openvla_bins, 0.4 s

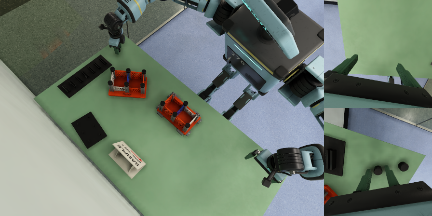R -257 -346 1235, -8 39 92, 22 -89 40, 38. L 405 254 883, -8 40 91, -62 -74 26, 110. Base. Camera 1028, 8 -40 -91

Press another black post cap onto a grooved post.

128 128 128 128 128 128 0 128 128 128 128 128 128 255 128 128 128
